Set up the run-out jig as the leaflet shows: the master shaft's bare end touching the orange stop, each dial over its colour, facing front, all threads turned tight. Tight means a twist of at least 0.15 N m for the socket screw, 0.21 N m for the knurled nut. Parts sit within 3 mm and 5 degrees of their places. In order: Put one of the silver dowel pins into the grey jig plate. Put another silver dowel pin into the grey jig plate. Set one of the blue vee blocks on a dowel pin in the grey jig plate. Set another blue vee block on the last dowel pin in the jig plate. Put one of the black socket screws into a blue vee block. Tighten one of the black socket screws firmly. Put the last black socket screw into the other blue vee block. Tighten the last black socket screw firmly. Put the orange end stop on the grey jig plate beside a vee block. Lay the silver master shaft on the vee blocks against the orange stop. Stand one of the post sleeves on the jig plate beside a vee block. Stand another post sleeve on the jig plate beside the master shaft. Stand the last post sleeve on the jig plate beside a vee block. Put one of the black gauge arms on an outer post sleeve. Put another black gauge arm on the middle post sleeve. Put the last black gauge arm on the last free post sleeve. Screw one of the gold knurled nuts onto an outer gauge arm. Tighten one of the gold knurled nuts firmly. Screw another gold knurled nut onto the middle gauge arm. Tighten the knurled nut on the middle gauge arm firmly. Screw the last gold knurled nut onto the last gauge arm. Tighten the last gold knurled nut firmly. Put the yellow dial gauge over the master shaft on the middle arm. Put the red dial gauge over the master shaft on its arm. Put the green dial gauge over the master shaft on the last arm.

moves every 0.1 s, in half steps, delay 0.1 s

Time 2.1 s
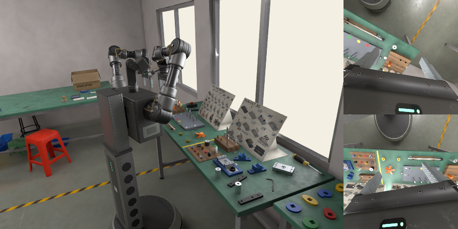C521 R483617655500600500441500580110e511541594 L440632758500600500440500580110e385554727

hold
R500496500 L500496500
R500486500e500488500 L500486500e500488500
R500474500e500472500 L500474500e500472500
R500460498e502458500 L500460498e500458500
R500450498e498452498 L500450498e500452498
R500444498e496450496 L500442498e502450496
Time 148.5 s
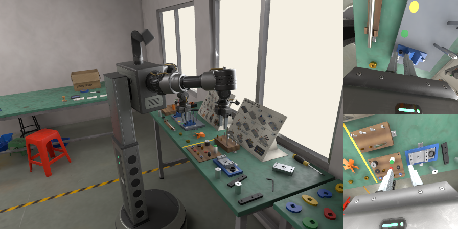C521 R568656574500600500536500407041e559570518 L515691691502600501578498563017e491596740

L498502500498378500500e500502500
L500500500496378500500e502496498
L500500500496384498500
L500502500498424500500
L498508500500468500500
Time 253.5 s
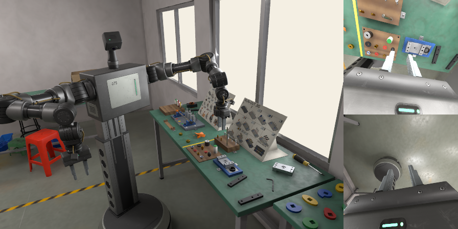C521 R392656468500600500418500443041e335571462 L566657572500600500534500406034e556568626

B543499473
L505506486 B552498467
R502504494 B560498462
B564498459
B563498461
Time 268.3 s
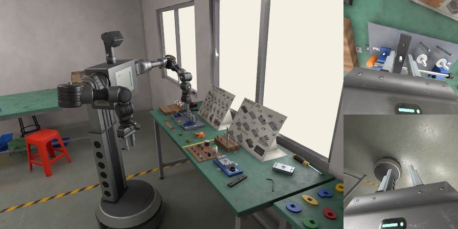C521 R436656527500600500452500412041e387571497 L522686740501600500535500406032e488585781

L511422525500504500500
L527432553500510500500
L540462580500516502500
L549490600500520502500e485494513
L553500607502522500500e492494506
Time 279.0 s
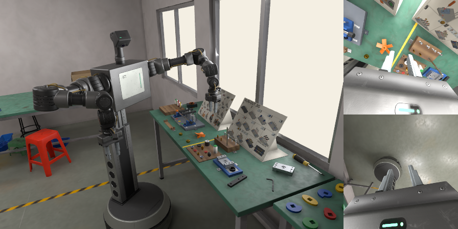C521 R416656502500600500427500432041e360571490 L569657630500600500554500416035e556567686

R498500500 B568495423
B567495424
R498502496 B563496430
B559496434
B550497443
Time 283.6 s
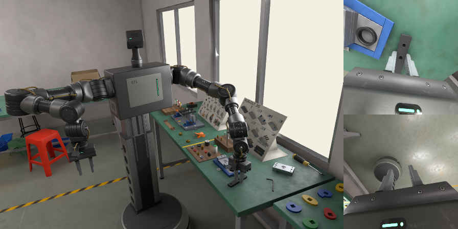C521 R396656474500600500407500463041e339571484 L577706512500600500559500419023e572603564

L500430500
L500408502
L500396502500502500500e523422517
L500392506
L499394512500506500500
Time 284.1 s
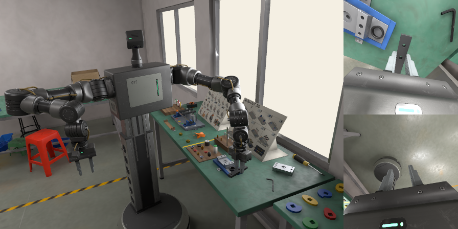C521 R396656474500600500407500463041e339570484 L578686512500600500558499419023e578587567

L497396520500510502500
L496400534500520502500
L496408548502528500500e524424547
L495428564502534500500e527426559
L494450572502538500500e525444559
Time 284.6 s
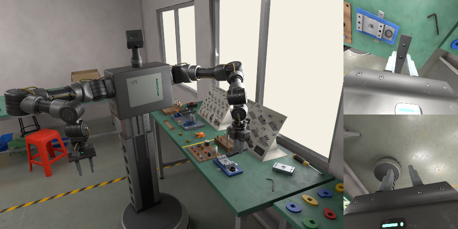C521 R396656474500600500407500463041e339571484 L577662520501600499545499411023e585569578

L493474568502536502500e525466557
L495490554500530502500
L496498538500522502500
L497498524500514500500
L499500512
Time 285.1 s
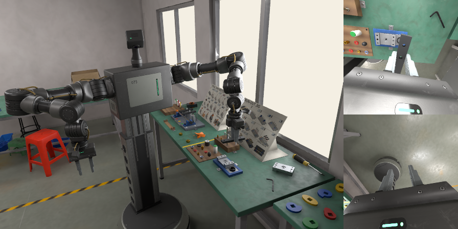C521 R396656475500600500407500463041e339571484 L576657534500600499521499402023e590564589

L500500504502502500500
hold
L500500500
hold
B498500500
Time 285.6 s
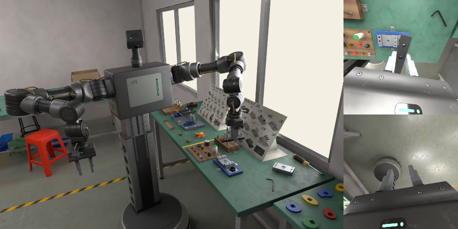C521 R396656474500600500407500463041e339571484 L575657535500600500519500402023e590564589

B491500500
B481500499
L498496506498500500500 B470500496
L496494508 B461501491
B452501490
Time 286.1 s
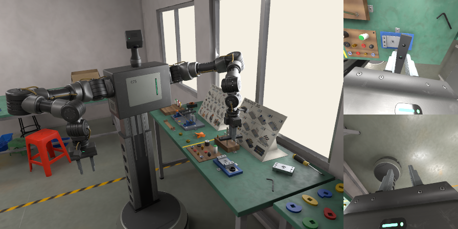C521 R394656481500600501408500462041e335570492 L572657545500600500521500402023e584564602

B444501491
B438502493
B434502494
B431502496
B429502499
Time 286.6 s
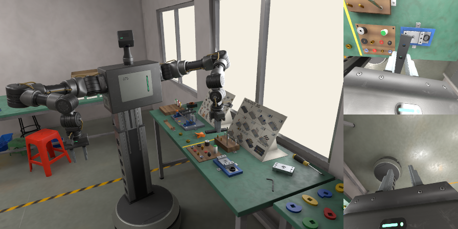C521 R375656508500600500407500463041e316571521 L554657569500600500519500402023e567564627

B430502499
B431502500
B434502501
B439501502
B447501504
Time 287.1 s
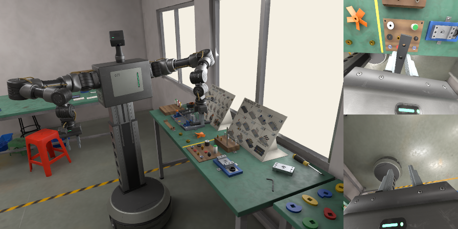C521 R355656540500600500407500464041e297571551 L535657599500600500518500402023e548564656

B455501503
B462501502
B471501502
B482501502
B493501503
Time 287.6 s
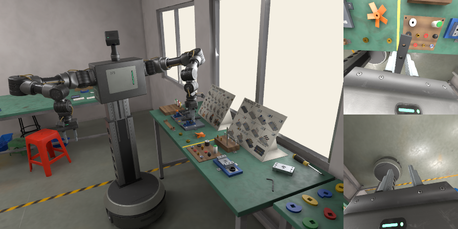C521 R345656557500600500407500464041e288571566 L524656617500600500519500402023e539564672

B499501508
B501501519
R504500498 B500501534
L500498506 B500501548
R502496506 B500501559
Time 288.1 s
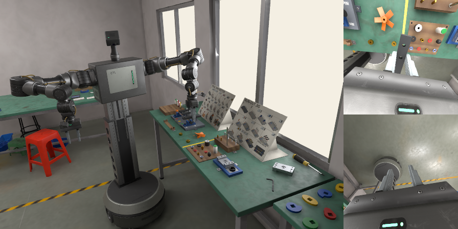C521 R355656554500600500410500457041e300570557 L529657627500600500526500403023e540564687

L502498506 B500501568
B500501573
R502502498 L502500500 B500501577
B500501574
B500501571
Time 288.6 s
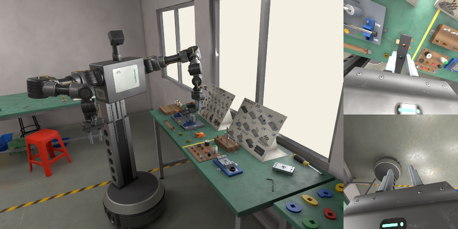C521 R392656550500600500424500435041e339570539 L541657666500600500550500413023e536564726

B499501564
B499501553
R496500498 B499501542
L498498496 B500501527
B500501513
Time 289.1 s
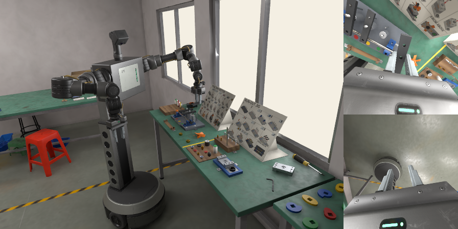C521 R419656553500600500438500421041e367570532 L543657697500600499566500425023e528564752

R496500498 L498498494
hold
hold
hold
L502500502
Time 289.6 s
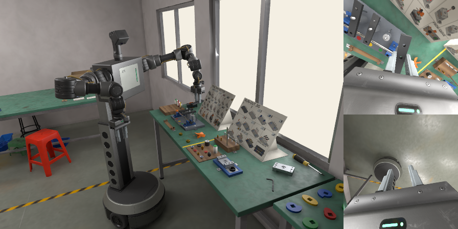C521 R420656553500600500439500421041e367571532 L543656698500600500567500426023e527564752

hold
L500500500
hold
hold
hold
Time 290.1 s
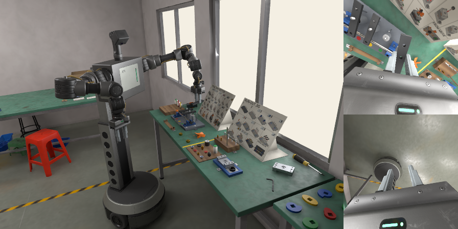C521 R420656553500600500439500421041e367571532 L543657698500600500567500426023e527564752

L493500510500508500500
L483500521500516500500
L470502538500530500500
L462510550500538500500
L461538552500540500500
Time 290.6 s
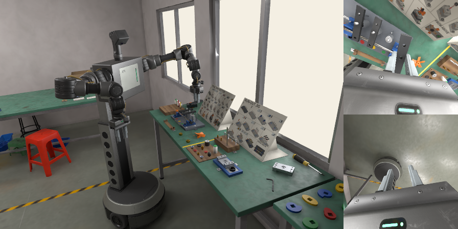C521 R421656553500600500439500421041e367571532 L539657703500600500555500417023e526564759

L464566546500536502500
L476586531500524502500
L489586517500512500500e506548502
L496568504
L498542500
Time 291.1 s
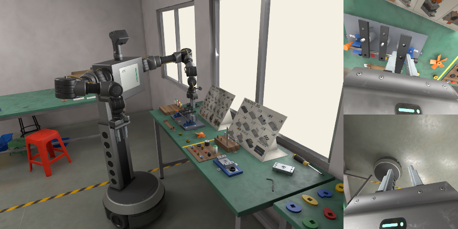C521 R421656554500600500439500421041e367570532 L533675711500600500536500407023e527575763

L498520500
hold
L500500500
hold
hold
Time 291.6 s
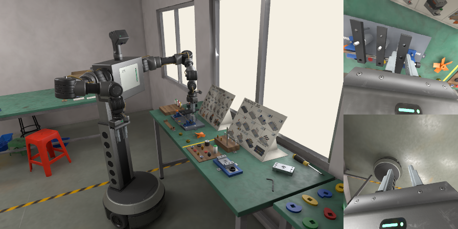C521 R420656554500600500439500421041e367570532 L533679711500600500536500407023e527577763

L500506498
L500514498
L500518500
L500520500
L500522500
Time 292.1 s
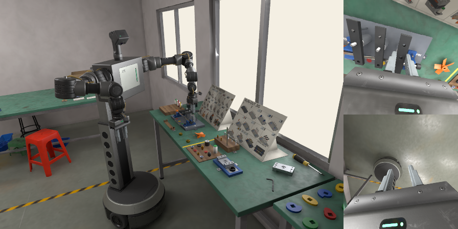C521 R420656553500600500439500421041e367570532 L533682711500600500536500407023e527579762

L498526500
L498526500
L500522500
L500514500
hold
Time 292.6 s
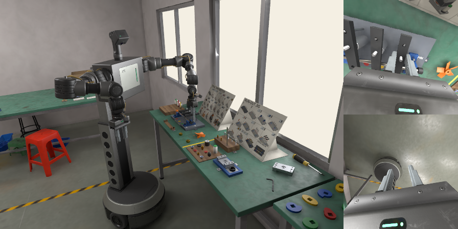C521 R420656553500600500439500421041e367570532 L533688711500600500536500407023e528583761

hold
hold
L500502500500500500510
L500502500500500500509
hold
L500502500
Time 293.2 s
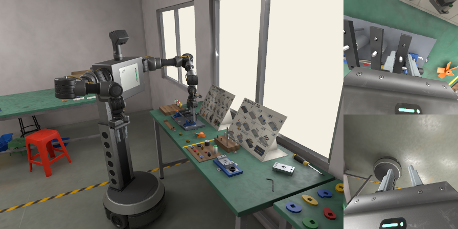C521 R420656553500600500439500421041e367570532 L533688711500600500536500407032e528583760

L500496500
L500478500
L500456498500500500508
L497430484500496500500e498454498
L492422466500490500500e501446480
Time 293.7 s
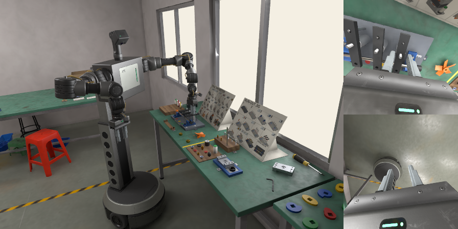C521 R420656554500600500439500421041e367571532 L533680710500600500537500407032e528578761

L487444435500482500500e507462446
L481474405500476500500
L479498391500472502500
L480500387500470500500
L478500387500468500500
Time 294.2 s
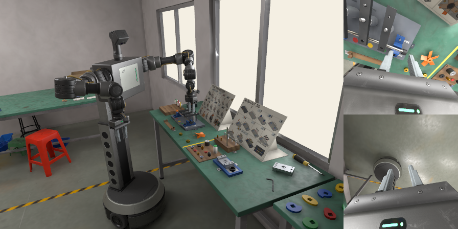C521 R420656553500600500439500421041e367570532 L528673688500600500555500416040e529575741

L478498389500468500500
L479500391500470500500e489506396
L479500391500470500500
L479500391500470500500
L479500391500470500500
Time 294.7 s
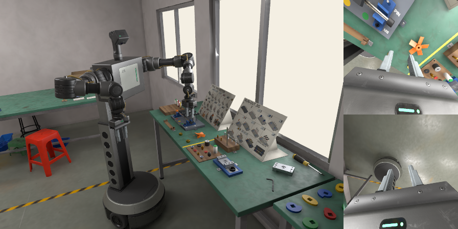C521 R420656553500600500439500421041e367570532 L523673660500600500576501435040e526577714

L480502389498470500500
L481506391498472498500
L481528399500472498500
L481550409500476498500
L487570439500484500500
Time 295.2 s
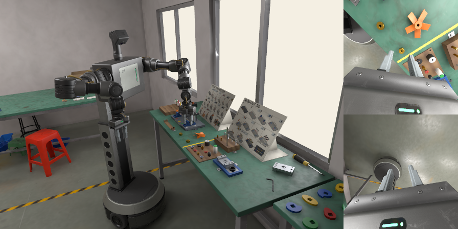C521 R420656553500600500439500421041e367570532 L517678634500600501589500455040e514585689

L494576464498490500500
L501566488e481540479
L502544498e490522493
L502520502e498512498
hold
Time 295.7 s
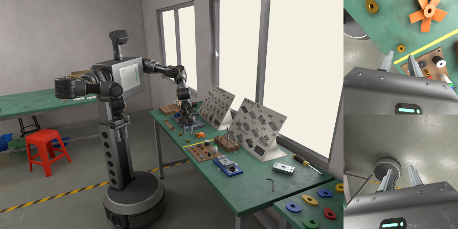C521 R420656554500600500439500421041e367570532 L517691629500600500591500459040e509594683

hold
hold
hold
L502522502
L504546502500500498500
L502562502
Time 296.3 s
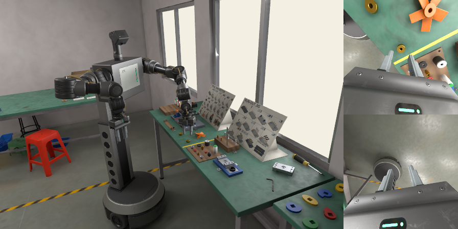C521 R420656554500600500439500421041e367571532 L517694629500600500591500459040e508598682

L502558498
L502548500
L500534500500500500460
L500516502
hold
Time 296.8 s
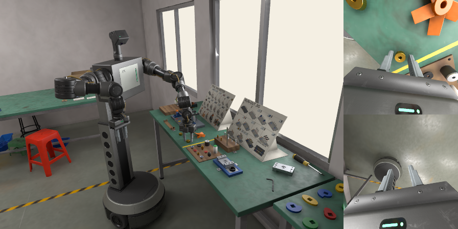C521 R420656553500600500439500421041e367571532 L517706629500600500591500459038e504606680

L500500500
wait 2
L500496500
L500478500
L500452502
L500420506500498500500
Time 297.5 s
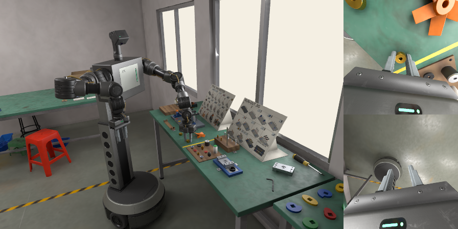C521 R420656553500600500439500421041e367571532 L517704629501600500591500459027e506603681

L499400514500496500500e537424528
L502394532500488500500
L503400556500478502500
L504426582500466502500e554442587
Re500502500 L505452604500458502500e553452597
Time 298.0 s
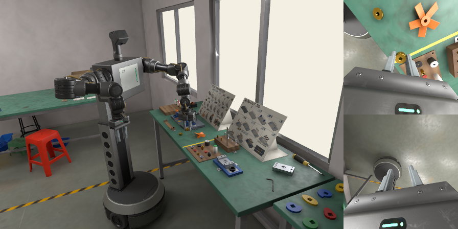C521 R420656553500600500439500421041e367571532 L517680636501600499595499469027e518585695

L504478616502454502500e549474604
L504492618502454502500e541492606
L504500622502452502500
L504502620500452502500
L502502620500452502500
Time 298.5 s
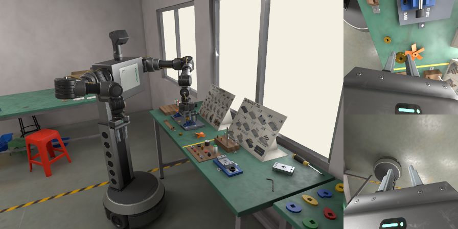C521 R420656553500600500439500421041e367571532 L519676665501600500600499509027e528583723

Re500502500 L504500618500452500500e512490610
L504500618500452500500e505476608
L504498616500454500500e500480612
L502498616500454502500e492492617
L504500620502452502500
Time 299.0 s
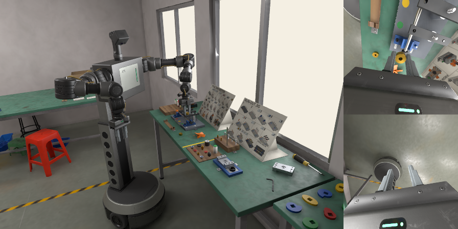C521 R420656553500600500439500421041e367571532 L520676694501600499588500548027e529580752

L504500620502452502500
L504500618500452500500
L504500616500454500500
L504500616500454500500
L503500604500458500500
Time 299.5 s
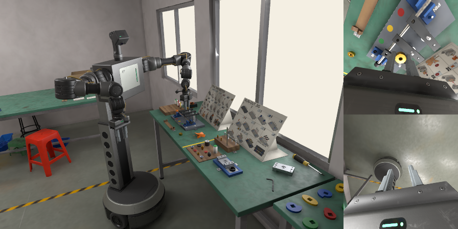C521 R420656554500600500439500421041e367571532 L521676724500600500560500580027e520582782

L502502586500464500500e454498580
L503510556502478500500
L501518528502488500500
L501516510
hold
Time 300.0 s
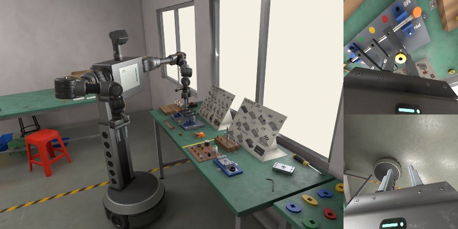C521 R420656554500600500439500421041e367571532 L522679740500600500541500591027e514583794

hold
hold
L498504500
L496512498
L496516498
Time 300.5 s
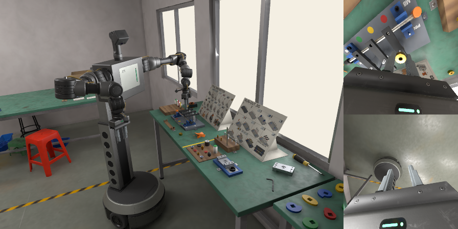C521 R420656554500600500439500421041e367571532 L522680740500600500541500591027e514583794

L498516498498500500500
L500514500
L500514502
L500510500
hold
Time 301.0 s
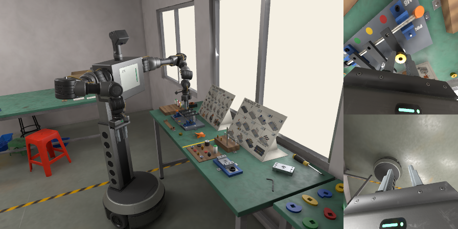C521 R420656554500600500439500421041e367571532 L521683740500600499541501591027e514585793

hold
hold
L500502500500546500500
L500502500500592500500
L500502500500618500500e502496496
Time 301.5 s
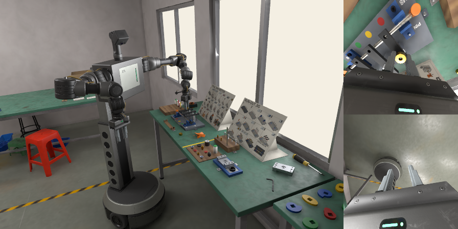C521 R420656554500600500439500421041e367571532 L521683740500600499566500575027e514585793

L500502500500620500500
L498502500500620498500
L498502498500620498500e502498496
L498502498500620498500
L498502498500622500500
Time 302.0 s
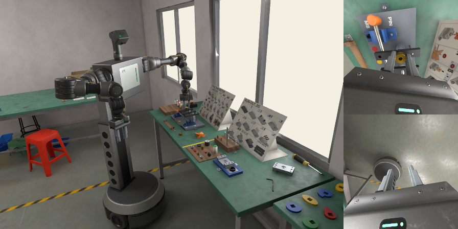C521 R420656554500600500439500421041e367571532 L522684740500600499598500481027e514584793

L498502498500618500500e504492494
L496502498500620498500
L496502498500620498500
L496502498500622500500
L496502500500620500500
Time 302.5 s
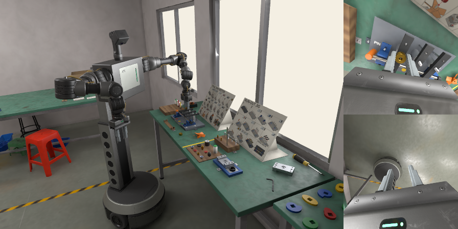C521 R420656554500600500439500421041e367571532 L522684740500600500534500406027e515583792

L496500500500620500500e502494498
L496500500500620500500
Re500500500 L496500500500622500500e498508504
L496500500500622500500
L496500502500620500500
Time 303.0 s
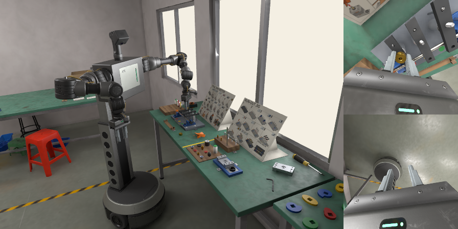C521 R420656553500600500439500421041e367571532 L522684740500600499435500424027e515584792

L496500502500618500500
L496500502500620500500e502492498
L496500502500620500500
L496500502500620498500
L498500502500620498500
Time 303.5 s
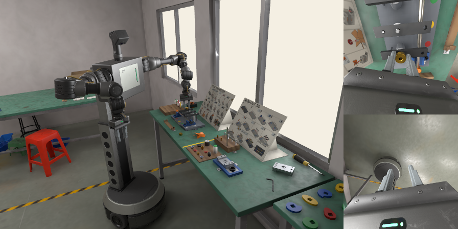C521 R420656553500600500439500421041e367571532 L522684740500600499401500516027e515583792

L498500502500620498500
L498500504500620500500e502494498
L498500502500612500510
L498500502500572498506
L500500502500530498500
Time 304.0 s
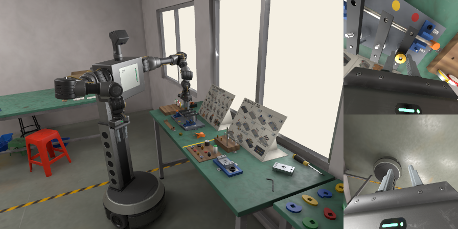C521 R420656553500600500439500421041e367571532 L521684740500600499454501589036e515582792

hold
hold
hold
hold
hold
L500500500500452502500
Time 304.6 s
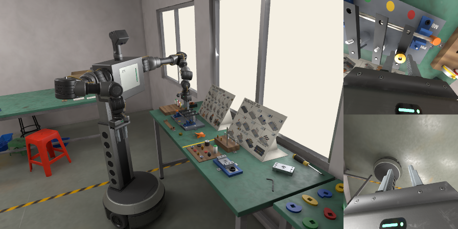C521 R420656553500600500439500421041e367571532 L521684740501600500457501590033e515582792

L502498500500404502500e502500498
L502500500500378500500
L502500500500378500500
L500500500500376500500e500504502
L498498500500376500500
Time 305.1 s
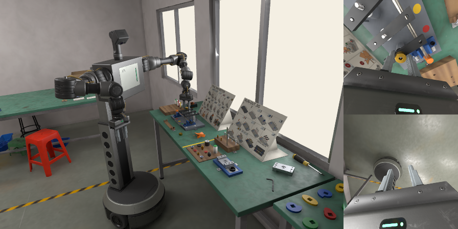C521 R420656553500600500439500421041e367571532 L522684740500600499404500528033e515583792

L500500500500376500500
L500500500500376500500e500504502
L500500500500378500500
L500500500500376500500
L498500500500378500500e500502502
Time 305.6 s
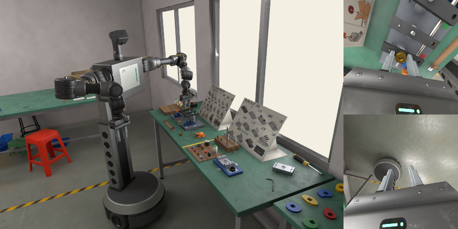C521 R420656554500600500439500421041e367571532 L522684740500600500430500428033e515585793

L500500500500378500500
L500500500500378500500
L500500500500376502500e500504500
L500500500500376502500
L500498500500378500500
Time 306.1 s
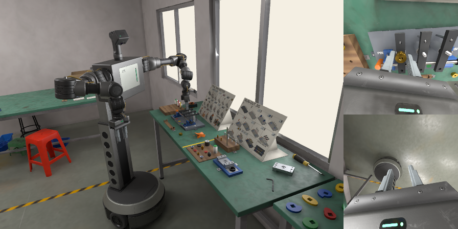C521 R420656554500600500439500421041e367571532 L522684740500600500529500404033e514585793

L500500500500378500500e500498502
L500500500500376500500
L500500500500376500500
L500500500500376500500
L500500500500378500500
